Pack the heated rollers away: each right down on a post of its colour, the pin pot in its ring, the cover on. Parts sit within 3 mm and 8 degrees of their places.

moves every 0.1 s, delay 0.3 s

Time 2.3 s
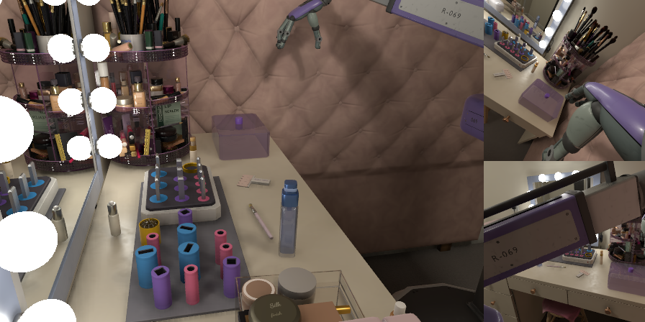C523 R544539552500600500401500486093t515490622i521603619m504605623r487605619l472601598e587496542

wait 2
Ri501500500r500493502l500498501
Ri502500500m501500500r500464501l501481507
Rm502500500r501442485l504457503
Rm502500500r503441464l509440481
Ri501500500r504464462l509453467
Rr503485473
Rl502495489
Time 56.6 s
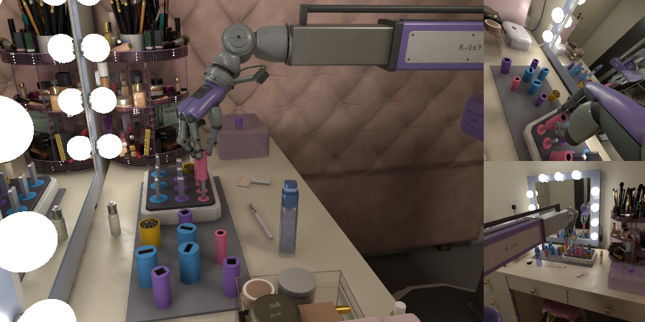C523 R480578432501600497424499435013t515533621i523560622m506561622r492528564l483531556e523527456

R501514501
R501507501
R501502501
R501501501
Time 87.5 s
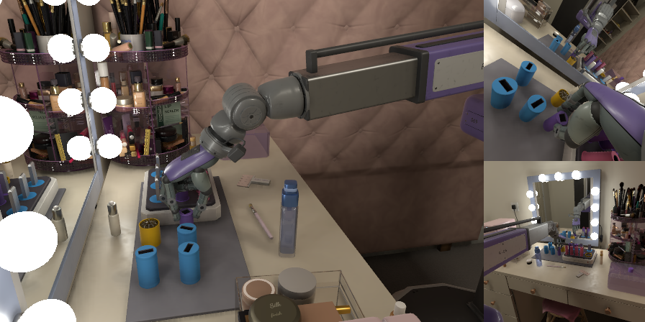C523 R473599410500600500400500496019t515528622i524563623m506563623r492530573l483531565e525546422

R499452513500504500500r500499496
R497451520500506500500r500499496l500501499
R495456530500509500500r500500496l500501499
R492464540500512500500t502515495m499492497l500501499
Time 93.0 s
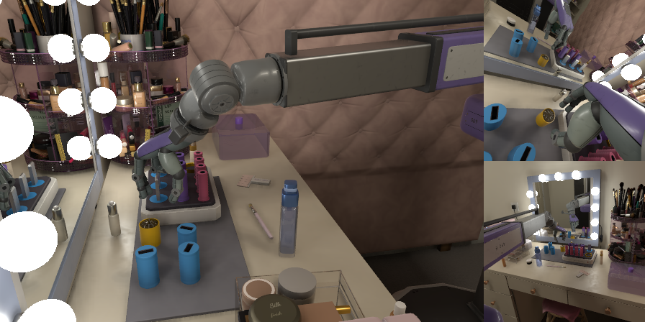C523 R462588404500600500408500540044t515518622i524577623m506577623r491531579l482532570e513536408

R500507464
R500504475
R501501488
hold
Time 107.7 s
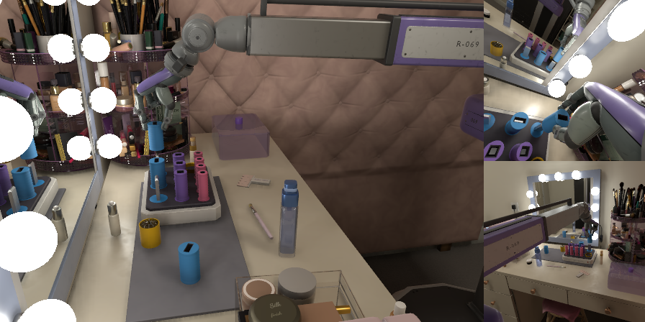C523 R450573463500600500402500521025t515526622i524567623m506566622r492529564l483531557e504523461

R501508501500502500500
R501512501
R501513501
R501519500
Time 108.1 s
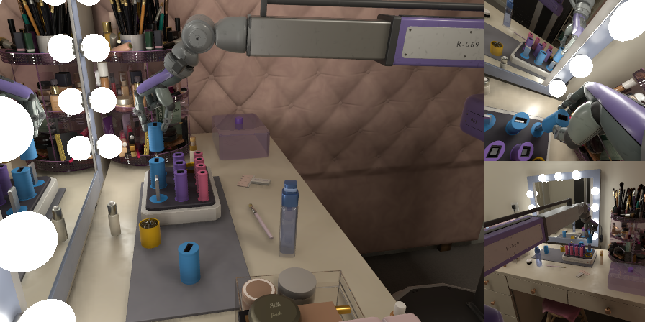C523 R450574463500600500402500522025t515526622i524567623m506566622r492529564l483531557e503525460

R501524500
R501525500
R501520501
R501514501
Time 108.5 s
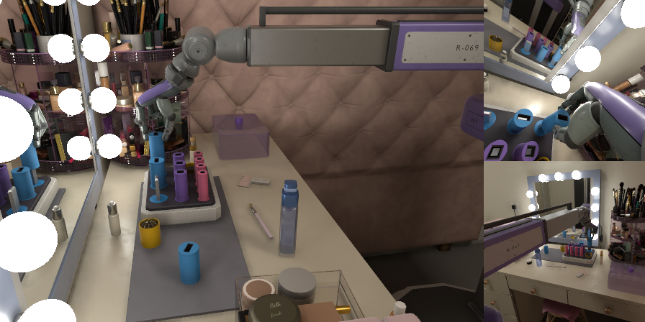C523 R450581463500600500403500522025t515526622i524567623m506566622r492529564l483531557e503529460

R501508501
R501503501
hold
hold
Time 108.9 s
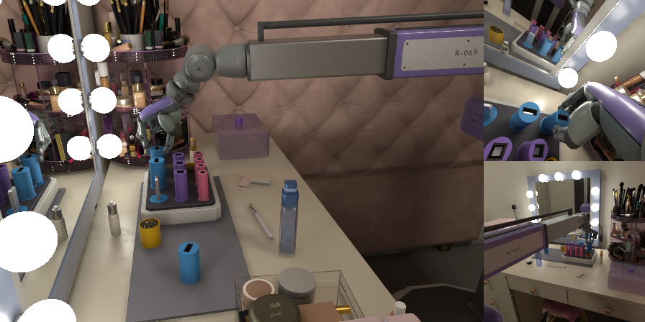C523 R450588463500600500403500522025t515526622i524567623m506566622r492529564l483531557e503537460

hold
R501499500t501513496i499492498m500495498
R501500500t499500500i500499500m500499500r500500501
Rt500499500i500501500m500501500r500500501
Rr500500499
Rt501500500i500501500m500501500r500500499
Rt500499500m500501500
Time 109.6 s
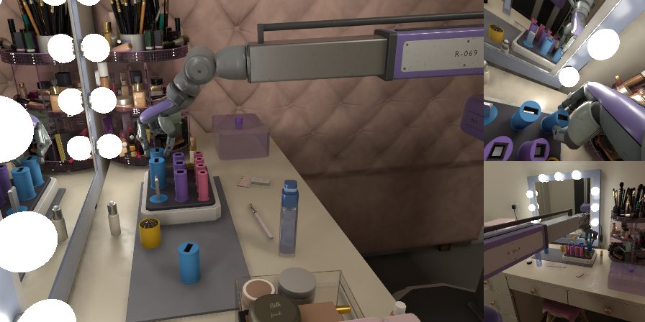C523 R450589463500600500403500522028t515524622i525568623m506567623r493529565l483531557e503537460

R501498501t500495500i500505500m500505500r499500500
R501495501t500492500i499509500m500508500r499501505l500499505
R501488500t500495500i499507500m500507500r499501506l499500509
R502480497t500498500l499500506
R506471487500499500500r500501503l499502506
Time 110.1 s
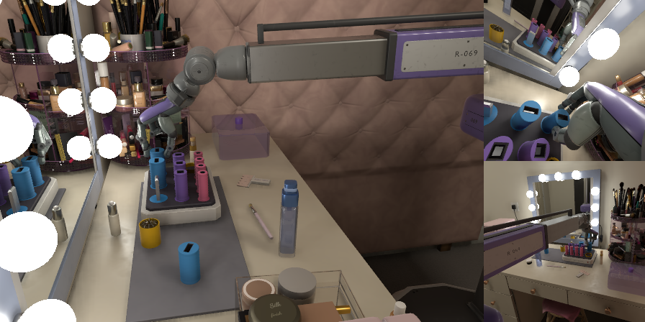C523 R450589463500600500403500522032t515522622i525570623m506569623r493529565l483531557e503537460

R509469477500497500500t500501500m500501500r500501503l500502506
R514477463500495500500r500501503l500502506
R517489453500494500500r499501503l501501504
R520501447500493500500i500499500r500500502
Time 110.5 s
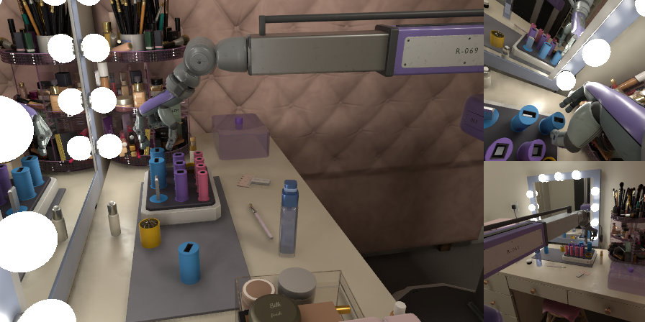C523 R451583461500600500402500522044t515517622i524577623m506576623r492530572l482531564e504532459

R520508446499493500500r500500502
R520512447499493500500
R520513447499493500500
R520513447500492500500
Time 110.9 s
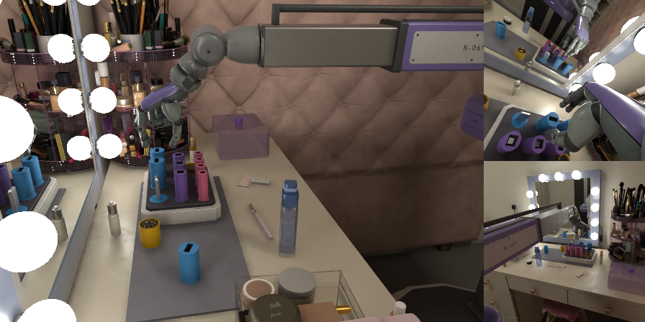C523 R457577444500600501401500515044t515518622i524577623m506577623r491531577l482532570e510527446

R520513447500492500500
R519513447499493500500
R519513447499493500500
R520513447499493500500
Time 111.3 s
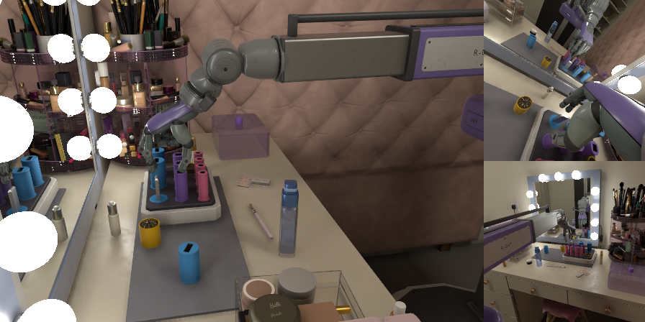C523 R464583423500600500400500505043t515518622i524577623m506577623r492531578l482532570e517532431

R520512448500493500500
R519512450499493500500
R516511456499494500500
R513508466499495500500
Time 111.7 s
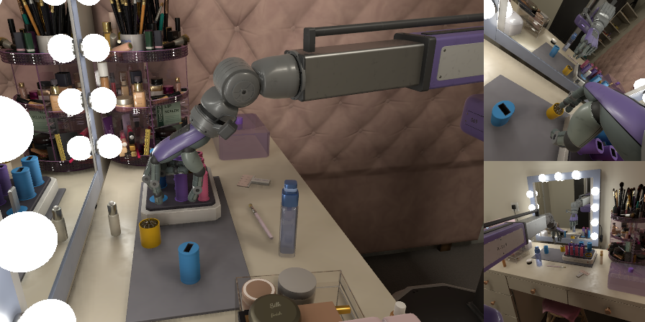C523 R471588402500600500400500496043t515518622i524577623m506577623r492531578l482532570e523537415

R510505476
R506502488500498500500
hold
hold
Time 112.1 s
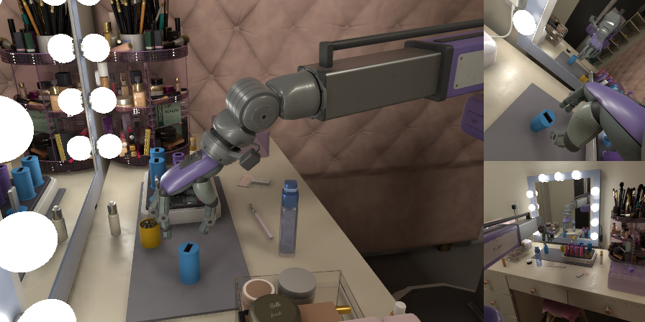C523 R477593385500600500401500488043t515518622i524577623m506577623r492531578l482532570e528541402

hold
hold
hold
R500498502
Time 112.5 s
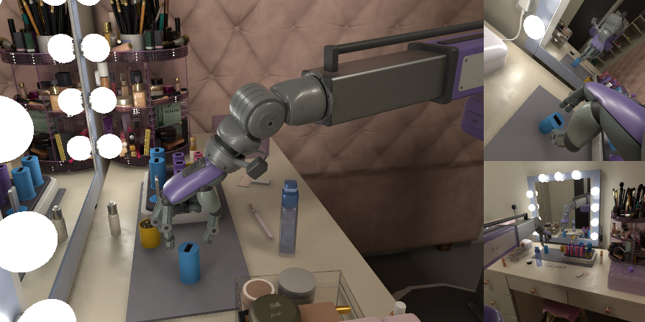C523 R479594381500600500401500486043t515518622i524577623m506577623r492531578l482532570e529541399

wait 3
R501507502t500504500i500491500m500497500
R500514502t500505500i500489500m500495500
R500515501t500505500i500489499m500495500
R500510501t499505500i500493499m500495500
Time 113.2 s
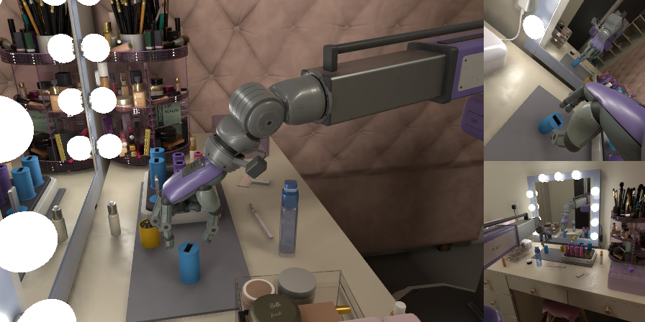C523 R478594382500600500401500486043t515518622i524576623m506577623r492531578l482532570e528541400

R501504501t499500500i500497500m500495500
Ri500499500m500495500
R501500501m500495500
Rm500495500
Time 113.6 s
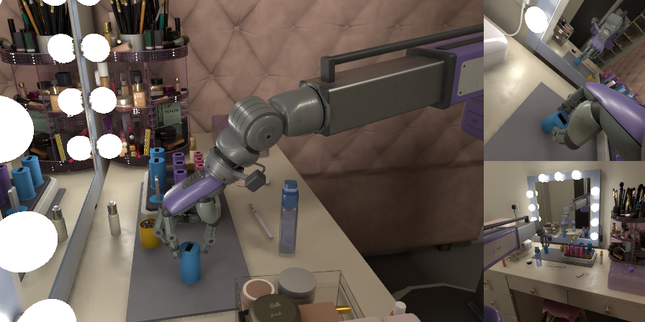C523 R478599382500600500401500486030t515523623i524566623m506570623r492531578l482532570e528546400

Rt501508498i499495499m500498499
Rt502517495i499491498m500495497r500499497l501500497
Rt503526492i498487497m500491496r500499496l502499496
Rt503526492i498486497m500489496r500499496
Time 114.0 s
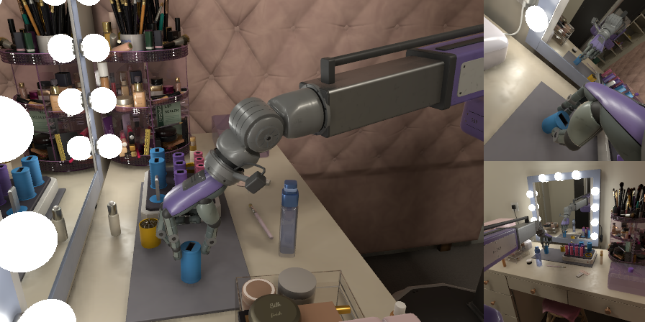C523 R478599382500600500401500486029t515521622i524565623m506566623r492531578l482532570e528546400

R501497501t502521494i498488497m500490497r500499496l502499496
R500494502r500499496l501499496
R499488505499499500500t502518495i498491498m500493497r500499496l501499496
R497481510499498500500r500499496l501500496
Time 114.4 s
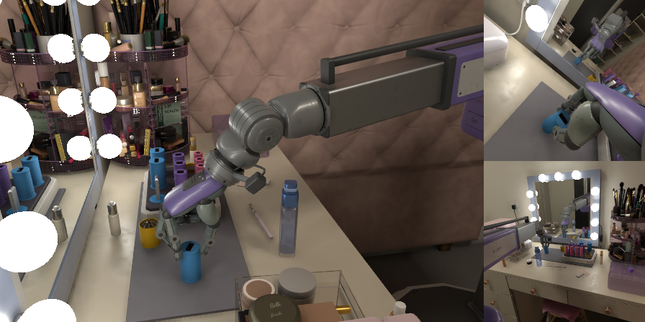C523 R478600382500600500401500486025t515524622i524563623m506566622r492530574l483531566e528546400

R492474522500495500500r500499496l501500497
R486471533500493500500r500499496l501500497
R481472543500491500500r500499496
R480473547500489500500t502519494m499492497r500500496l500501498
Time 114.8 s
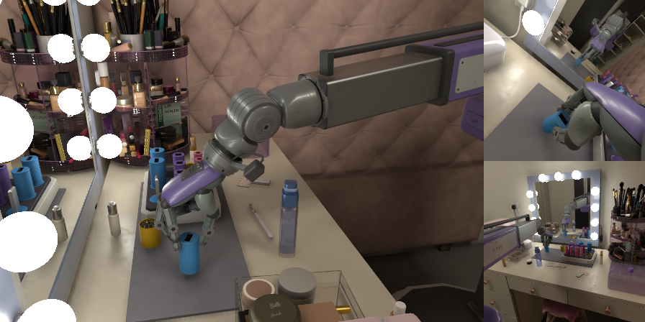C523 R477593385500600500401500483026t515524622i524563623m506566622r492529569l483530560e527541404

R479475550500488500500t503522493i498489497m499491497
R478476551500489500500t503524492i498488497m499490496r499500497
R478477552500489500500t503525492i498487497m500489496r499500497
R478477551500489501500
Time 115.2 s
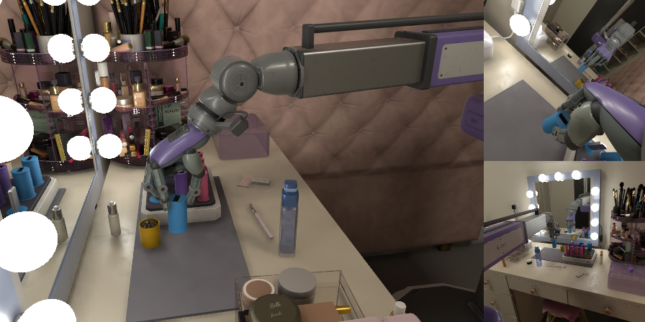C523 R470585400500600500404500471025t514524622i524563623m506566622r492528566l483531557e521534416

R480479549500489501500t503524492
R481483545500490500500
R486488535500492500500
R490494525500495500500
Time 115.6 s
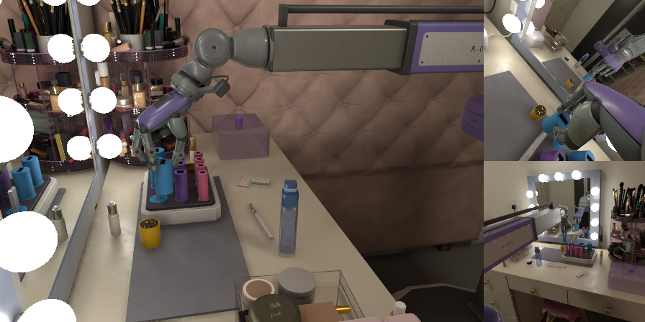C523 R462576419500600500410500457025t514524622i524563623m506566622r492528564l483531557e511527436

R496498513
R499499505500499500500
hold
hold
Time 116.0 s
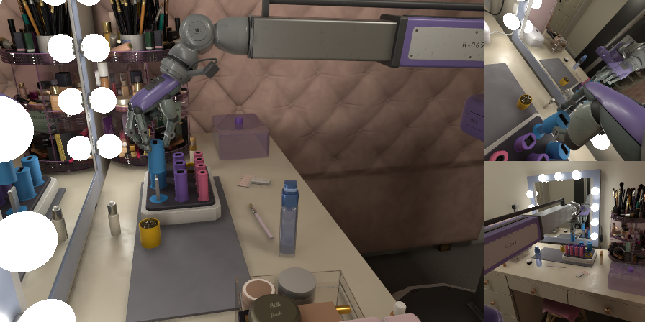C523 R456573432500600500414500449025t514524622i524563623m506566622r492528564l483531557e503523451

hold
hold
R501499500
hold
R501499500
R501499500
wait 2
R500503500501501500500
R500508499502502499500
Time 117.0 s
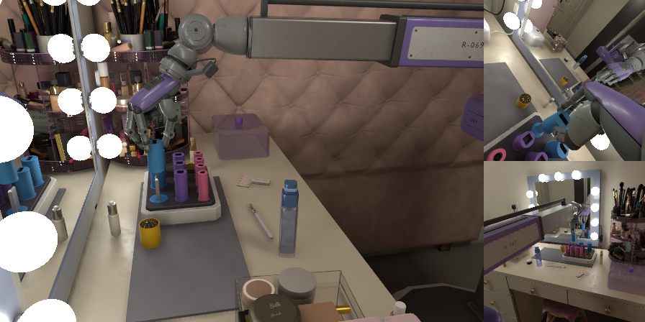C523 R456573432500600500414500448025t514524622i524563623m506566622r492528564l483531557e503523451

R500512499
R501514500
R501519501t504525491i497487496
R501524500
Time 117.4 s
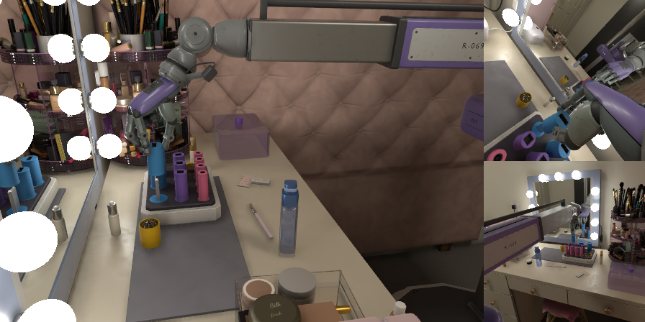C523 R456575432501600502414501450025t514524622i524563623m506566622r492528564l483531557e503524450

R501525500
R501521501
R501514501
R501508501
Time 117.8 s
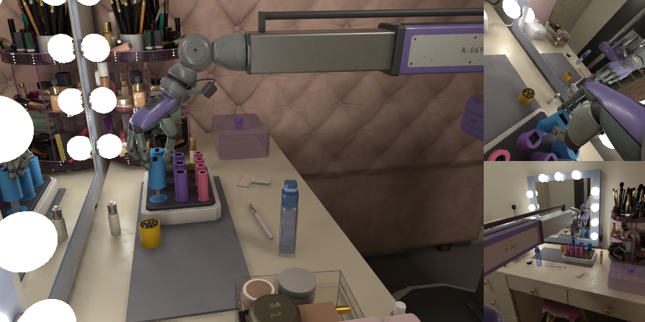C523 R456583431501600502414502450025t515525622i524564623m506566622r492528564l483531557e503531450

hold
R501500501
hold
hold
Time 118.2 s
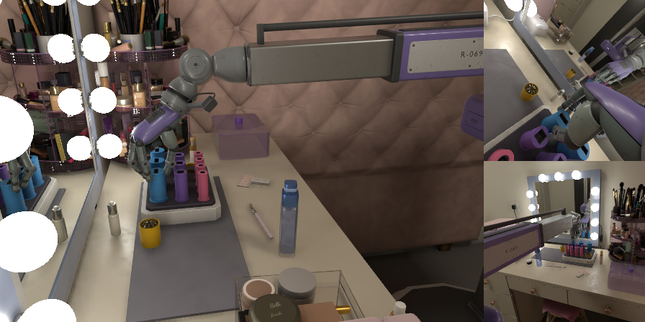C523 R456589431501600502414502450025t515525622i524564623m506566623r492528564l483531557e503537450

Rt501512497i499492499m500494498r500500499
R501500501t500499500i500499500m500499500r500500499l500500499
Ri500501500m500501500r499500500l499500500
Rr499500500l500500501
Rt500500499i500501500m500501500r500500501l501500501
Rt500499500i500502500r501500500l501500500
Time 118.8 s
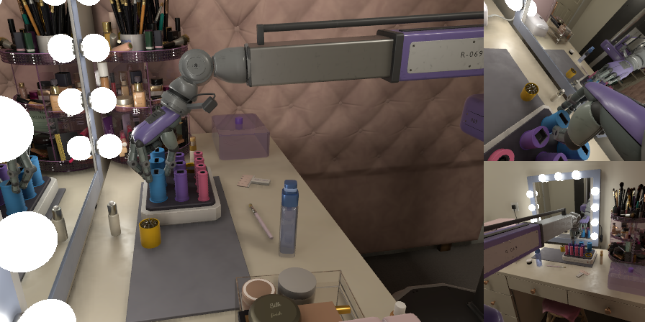C523 R456589431501600502414502450027t515524622i524565623m506567623r492528564l483531556e503537450

R501498500t500495500i500506500m500505500l501500501
R501495500t500493500i499513499m500510499r500500504l500500506
R501489498t500493500i499511499m500510500r499502509l500499507
R501484495500501500500t500497500i500506499m500506500r499502508l500500506
R501485484499502500500i500501500m500502500r500501505l501500506
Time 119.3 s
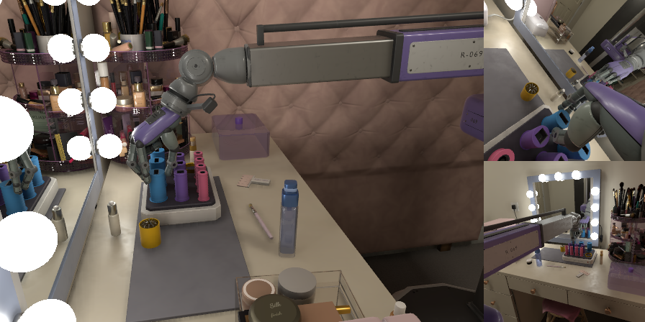C523 R456589431501600502413502450035t515520622i524570624m506571623r492528565l483531557e503537450

R502493472499504501500r500501503
R502506461499506501500r500501503l500500504
R503516455499506501500r500501503
R502524458499506500500l500501502
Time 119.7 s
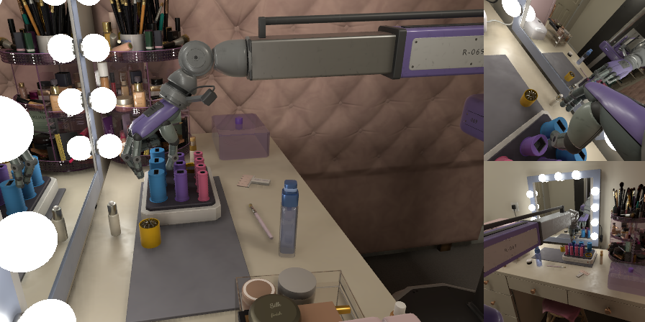C523 R456584427501600501413501451048t515516622i524579623m506579623r492530574l483530565e503533447

R502526465499505500500
R502525478l500502502
R502519488500502501500l500501501
R501510497l500501502
